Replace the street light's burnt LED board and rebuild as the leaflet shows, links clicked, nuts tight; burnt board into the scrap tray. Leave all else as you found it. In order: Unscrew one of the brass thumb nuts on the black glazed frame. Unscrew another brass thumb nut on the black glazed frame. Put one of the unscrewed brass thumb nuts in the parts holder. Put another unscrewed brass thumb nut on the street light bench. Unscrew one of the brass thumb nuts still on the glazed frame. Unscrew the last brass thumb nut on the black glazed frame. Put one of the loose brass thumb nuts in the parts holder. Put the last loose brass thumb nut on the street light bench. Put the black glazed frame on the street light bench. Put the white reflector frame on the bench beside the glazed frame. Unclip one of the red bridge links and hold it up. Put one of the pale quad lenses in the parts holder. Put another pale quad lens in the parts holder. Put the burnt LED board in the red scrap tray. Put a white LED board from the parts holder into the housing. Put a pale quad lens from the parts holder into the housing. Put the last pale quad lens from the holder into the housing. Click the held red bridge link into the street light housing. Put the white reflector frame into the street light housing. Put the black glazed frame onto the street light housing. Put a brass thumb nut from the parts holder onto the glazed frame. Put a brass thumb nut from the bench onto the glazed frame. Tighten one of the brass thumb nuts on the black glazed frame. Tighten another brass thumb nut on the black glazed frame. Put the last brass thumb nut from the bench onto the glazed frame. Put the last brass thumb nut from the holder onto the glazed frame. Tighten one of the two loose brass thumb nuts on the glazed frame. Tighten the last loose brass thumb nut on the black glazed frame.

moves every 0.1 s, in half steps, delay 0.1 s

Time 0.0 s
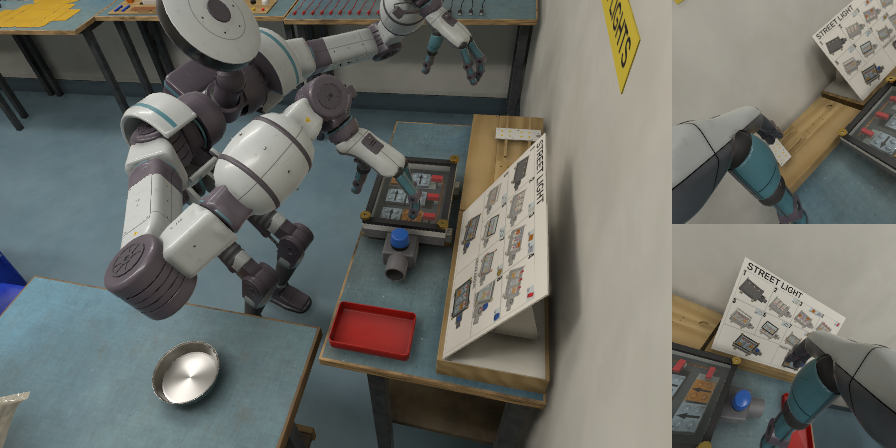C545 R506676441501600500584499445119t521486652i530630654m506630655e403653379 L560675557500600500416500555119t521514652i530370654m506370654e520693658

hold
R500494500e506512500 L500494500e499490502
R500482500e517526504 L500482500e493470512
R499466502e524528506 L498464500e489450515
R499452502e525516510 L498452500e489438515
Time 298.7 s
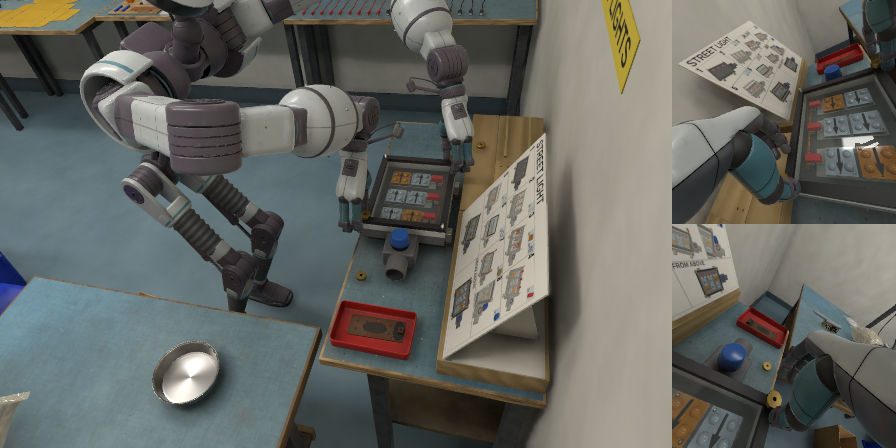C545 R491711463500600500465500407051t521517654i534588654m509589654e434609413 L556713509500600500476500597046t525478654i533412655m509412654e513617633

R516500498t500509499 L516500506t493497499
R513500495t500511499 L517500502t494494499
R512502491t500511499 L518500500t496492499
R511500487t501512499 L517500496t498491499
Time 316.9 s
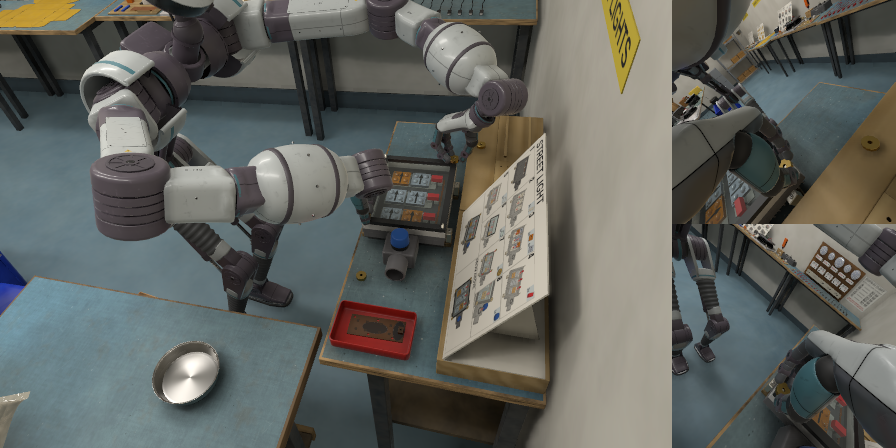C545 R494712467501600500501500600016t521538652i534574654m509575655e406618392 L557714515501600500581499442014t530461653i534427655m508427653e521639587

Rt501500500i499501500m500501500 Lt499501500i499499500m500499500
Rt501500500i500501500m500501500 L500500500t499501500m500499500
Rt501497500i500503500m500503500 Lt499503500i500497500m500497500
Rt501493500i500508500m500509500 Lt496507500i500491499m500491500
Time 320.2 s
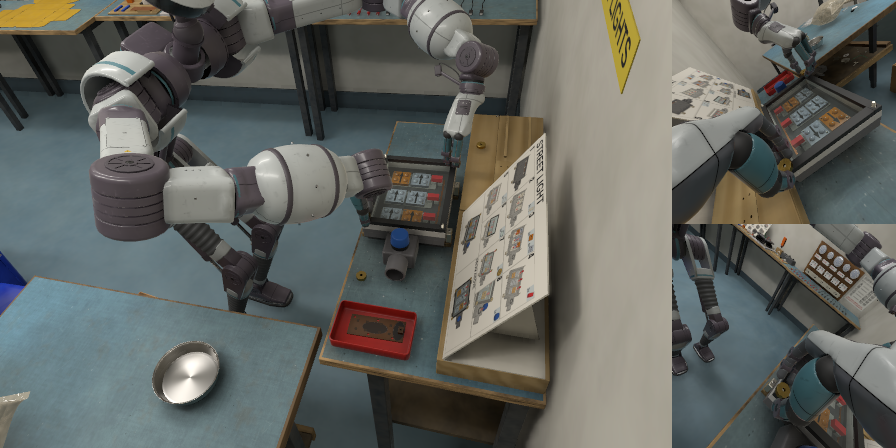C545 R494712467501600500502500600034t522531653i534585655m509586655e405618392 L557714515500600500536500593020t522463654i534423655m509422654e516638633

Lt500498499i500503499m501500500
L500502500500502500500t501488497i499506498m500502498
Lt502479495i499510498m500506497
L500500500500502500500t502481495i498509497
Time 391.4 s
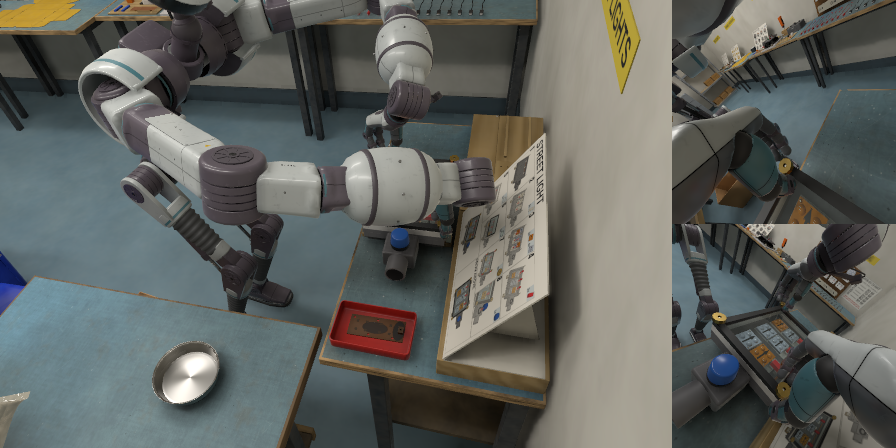C545 R540712453501600501494499600040t524526654i534586655m509586655e440633412 L511714528500600500563500422034t521470654i534415655m509415654e520631609

Rt498503500
hold
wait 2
Rt500497500i500503500m500503500 Lt500502500i500497500m500497500
Rt500495500i500505500m500505500 Lt500505500i500494500m500494500
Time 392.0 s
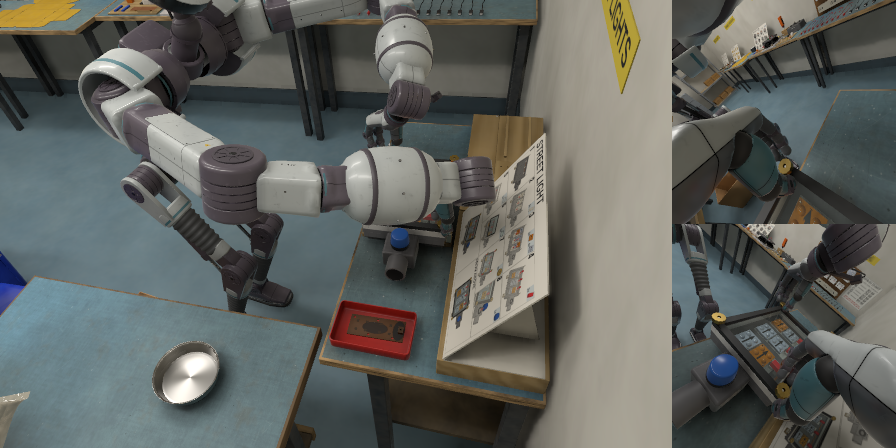C545 R540711454501600501493499600035t521530654i534585654m509586655e440633412 L511714528500600500563500422034t521470654i534415655m509415654e520631609

Ri500505500 Lm500495500
hold
hold
hold
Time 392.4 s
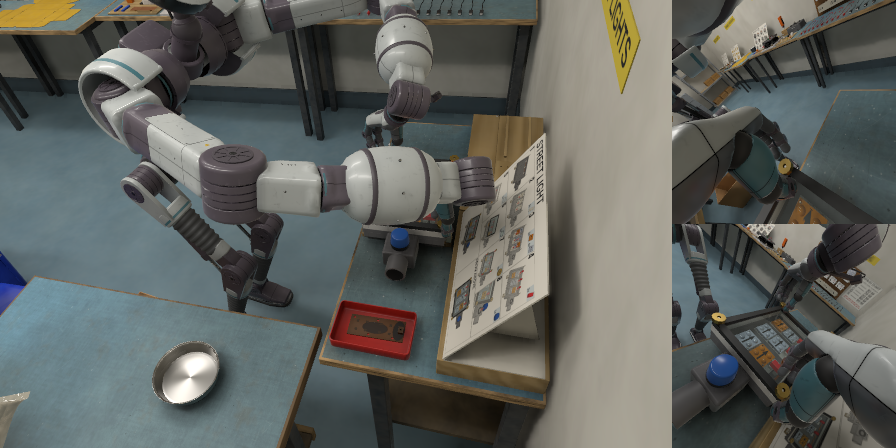C545 R540711454501600501493499600044t521526654i534590654m509591655e440633412 L511714528500600500563500422044t521474654i534410655m509410655e520631610

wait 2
R500490500 L500488500
R500470500 L500468500e497474505
R496448501498496500500 L499446502500490500500e493444506
R492434500498492500500 L498430507500472500500
R469432501500488500500 L490424527500452500500
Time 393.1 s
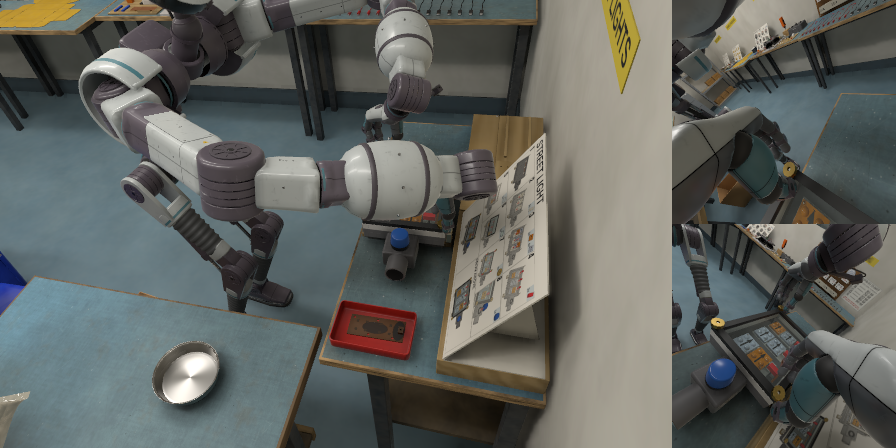C545 R540706453501600500492500600045t521526654i534591654m509591655e439630412 L511708528500600500565500424045t521475654i534409655m509409655e520625610

R437442503500484500500 L484430562500436500500e474462601
R409456506500482502500 L478438584500430502500e462468635
R392468506500482502500 L472446594499432502500
R388476505500484502500 L474460585499442502500
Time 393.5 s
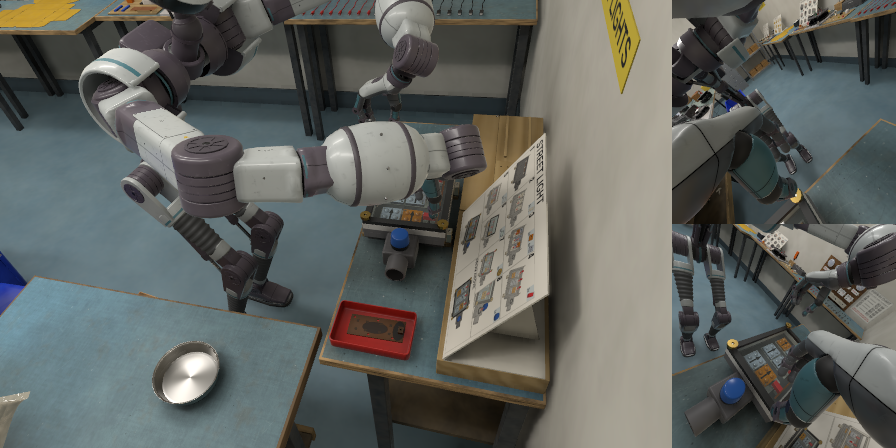C545 R529694454501600500482500598045t521526654i534591654m509591655e431623406 L508693539501600500590499457045t521475654i534409655m509409654e515617629

R387482503500484502500 L481472566500456502500
R389482503502482501500e426486459 L489484540500474502500
R389484503503482503500e425484463 L498494515500488502500
R389484503501484504500
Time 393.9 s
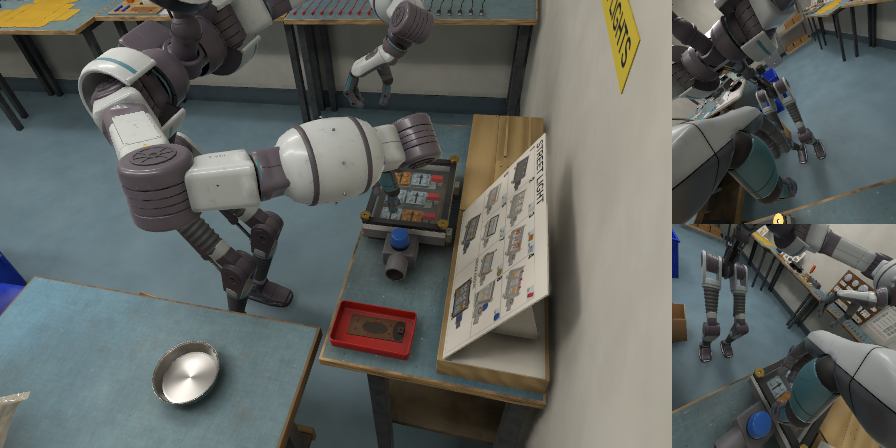C545 R505689456502600500470501595045t521526654i534591654m509591655e414619396 L504686553501600500599499488045t521475654i534409655m509409655e506618651

R389484503501484504500
R392482504500484502500 L500500500
R394482506500484502500
R408484504501486504500e440494482
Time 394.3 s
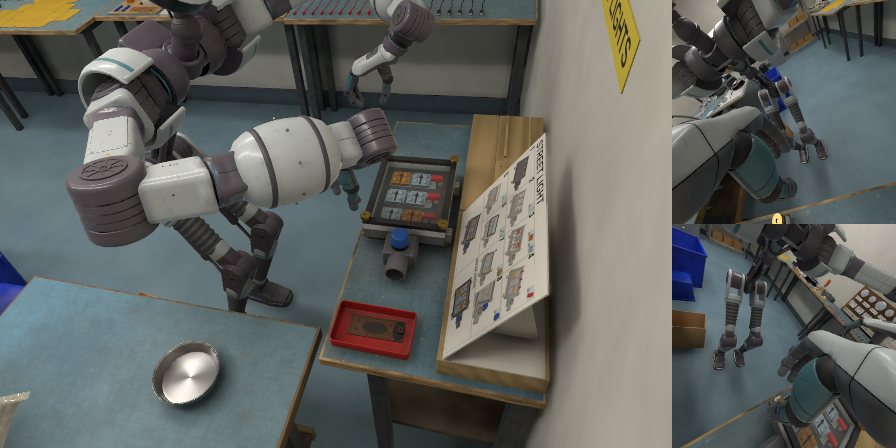C545 R483685457502600500459501591045t521526654i534591654m509591655e397618389 L504686553500600500600500490045t521475654i534409655m509409655e506618652

R431490503501488504500
R459494502
R484500502
hold
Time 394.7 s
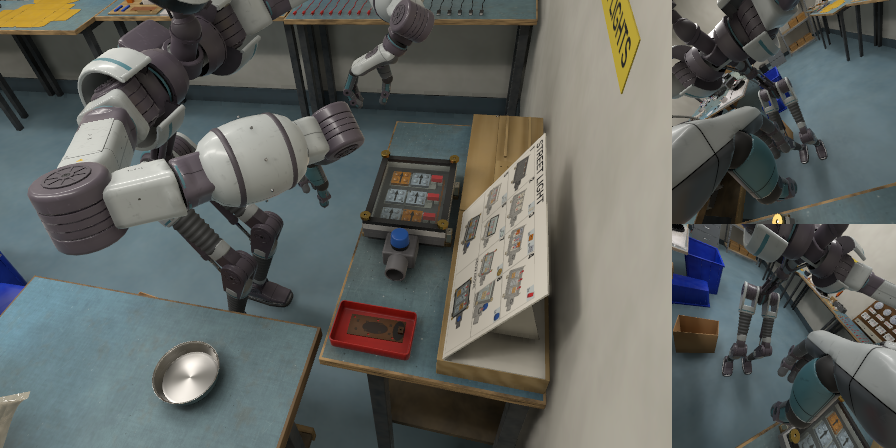C545 R467683458502600500452501588045t521526654i534591654m509591655e387617386 L504686553500600500600500490045t521475654i534409655m509409655e506618652

R500502500
hold
hold
hold
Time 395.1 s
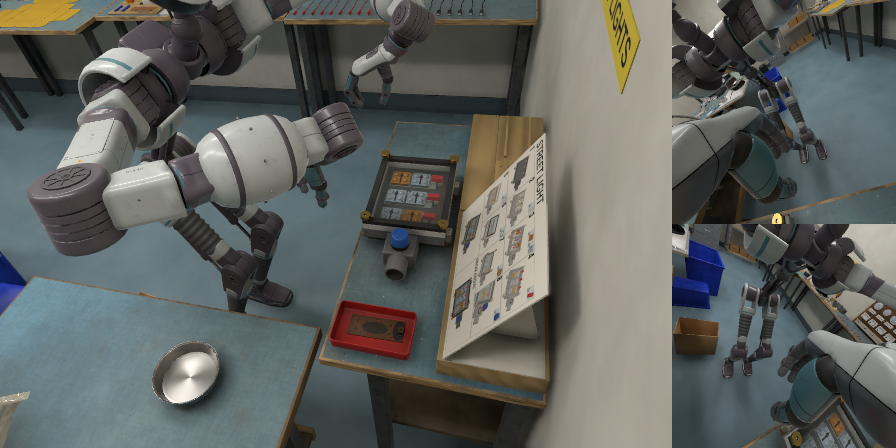C545 R467683458501600500452500588045t521526654i534591654m509591655e387617386 L504686553500600500599500490045t521475654i534409655m509409655e506618652

hold
hold
hold
hold
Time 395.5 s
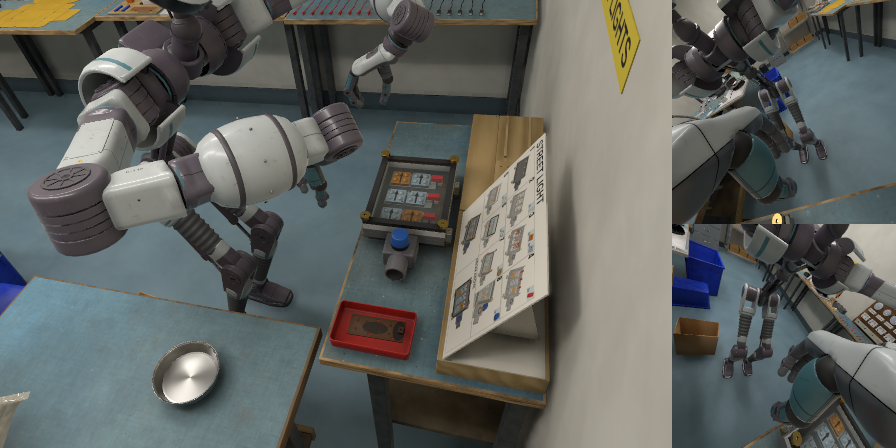C545 R467683458500600500452500588045t521526654i534591654m509591655e387617386 L504686553500600500599500490045t521475654i534409655m509409655e506618652

hold
hold
hold
hold
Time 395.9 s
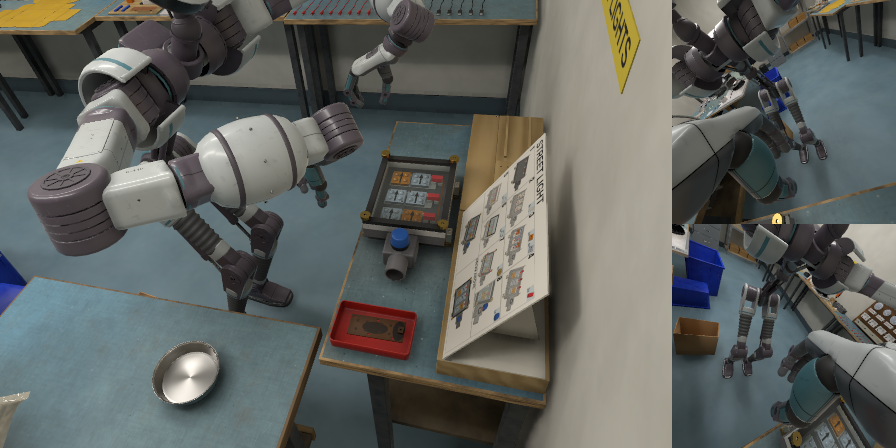C545 R467683458500600500452500588045t521526654i534591654m509591655e387617386 L504686553500600500599500490045t521475654i534409655m509409655e506618652

done
